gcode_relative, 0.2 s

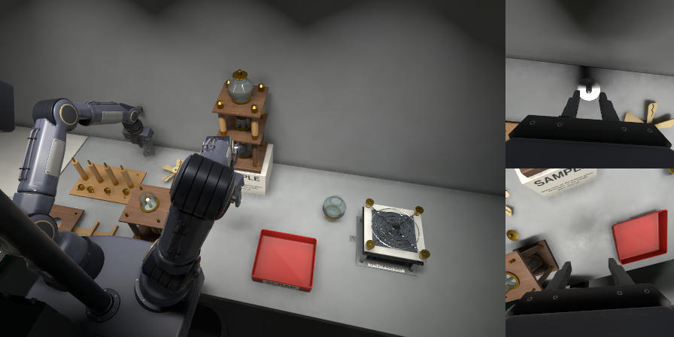R 328 -259 1051, 0 0 -100, -21 -98 0, 70. L 658 211 862, 20 1 -98, 2 -100 -1, 36. Base. Camera -222 -479 1887, 63 15 -77, 21 -98 -2

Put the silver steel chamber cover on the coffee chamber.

T2 G91 G1 X4.6 Y2.0 Z-4.5 A-0.5 B0.4 C0.0 S35.7
